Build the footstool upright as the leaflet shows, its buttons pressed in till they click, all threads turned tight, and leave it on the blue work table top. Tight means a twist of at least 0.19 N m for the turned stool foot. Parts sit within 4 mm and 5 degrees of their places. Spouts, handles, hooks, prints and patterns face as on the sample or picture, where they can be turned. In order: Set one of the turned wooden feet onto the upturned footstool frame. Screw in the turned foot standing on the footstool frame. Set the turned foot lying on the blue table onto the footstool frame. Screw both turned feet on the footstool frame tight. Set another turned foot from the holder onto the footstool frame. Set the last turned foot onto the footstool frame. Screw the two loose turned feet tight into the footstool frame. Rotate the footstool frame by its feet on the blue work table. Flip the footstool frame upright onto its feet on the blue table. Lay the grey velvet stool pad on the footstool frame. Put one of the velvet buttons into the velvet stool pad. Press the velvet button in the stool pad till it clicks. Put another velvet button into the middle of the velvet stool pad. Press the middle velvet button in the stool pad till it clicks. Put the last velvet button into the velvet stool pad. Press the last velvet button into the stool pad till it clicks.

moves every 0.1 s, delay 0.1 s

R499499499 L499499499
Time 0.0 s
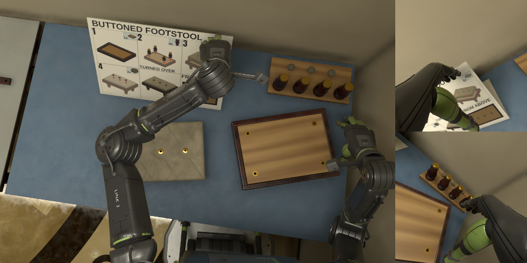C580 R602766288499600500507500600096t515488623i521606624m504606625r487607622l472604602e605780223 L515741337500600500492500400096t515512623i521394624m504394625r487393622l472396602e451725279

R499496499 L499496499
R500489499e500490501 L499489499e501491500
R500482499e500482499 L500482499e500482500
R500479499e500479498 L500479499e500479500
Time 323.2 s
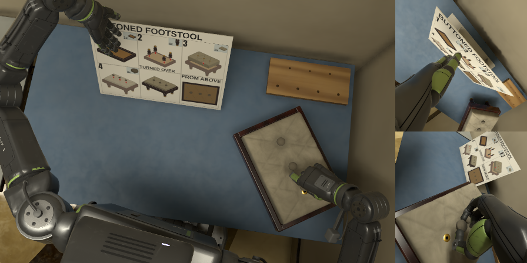C580 R574765257500600500424500565010t517529606i518564609m506545563r490543556l478542551e583747178 L462716350588545484543411486030t555396575i527356597m504346602r482355598l460377585e383710309

Rt500506497i501491495
R499499499
hold
R500500499
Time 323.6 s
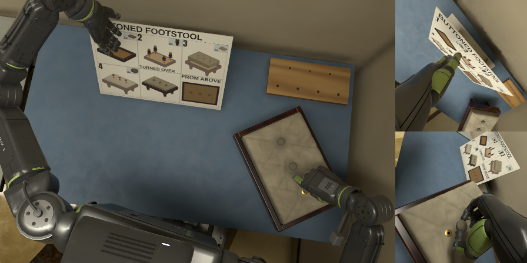C580 R576765256500600500424500565010t517529606i517564608m506545563r490543556l478542551e582748177 L462716351588545484543411486030t555396575i527356597m504346602r482355598l460377585e383709309

R501505496
R503511494
R503512495
R502510496
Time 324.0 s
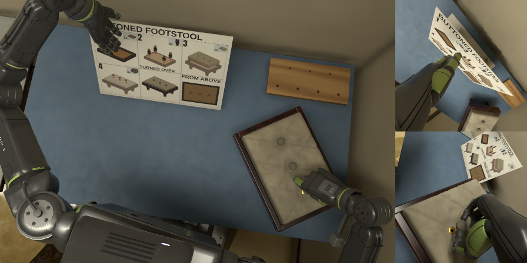C580 R577768254500600500424500565010t517529607i518564608m506545563r490543556l478542551e581749176 L462716350588545484543411486030t555396575i527356597m504346602r482355598l460377585e383709309

R500508498
R500507499
R499504499
R499501499 L499499499
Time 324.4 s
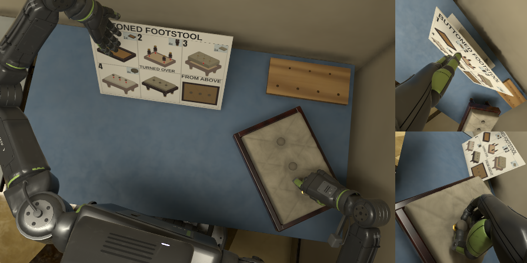C580 R577772254500600500424500565010t517529607i518564608m506545563r490543556l478542551e579750175 L462716351588545484543411486030t555396575i527356597m504346602r482355598l460377585e383709309

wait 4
R499499500
hold
hold
R499499499
hold
hold
R499500499
R499502499
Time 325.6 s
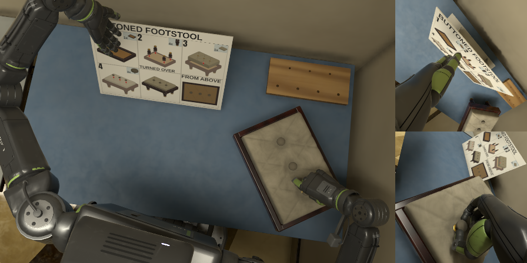C580 R577772254500600500424500565010t517529607i518564608m506545563r490543556l478542551e579750175 L462716350588545484543411486030t555396575i527356597m504346602r482355598l460377585e383709309

R499503499
R500503499
R500503499
R499502500
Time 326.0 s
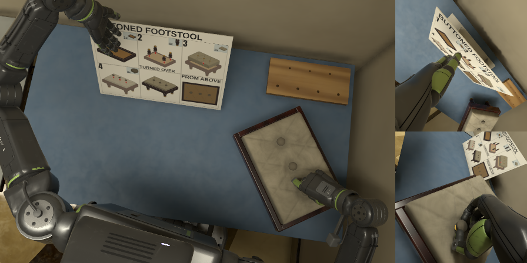C580 R577774254500600500424500565010t517529607i518564608m506545563r490543556l478542551e578750174 L462716351588545484543411486030t555396575i527356597m504346602r482355598l460377585e383709309

R499501500
hold
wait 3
R499500499
R499502499
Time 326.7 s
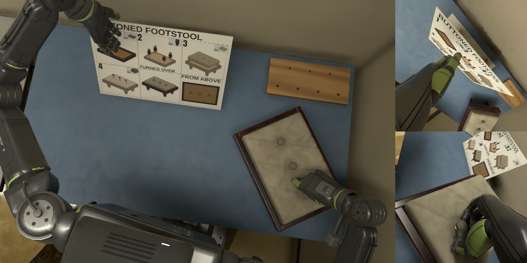C580 R577775254500600500424500565010t517529607i518564608m506545563r490543556l478542551e578751174 L462716350588545484543411486030t555396575i527356597m504346602r482355598l460377585e383709309

R499502499
R500502499
R499499499
hold
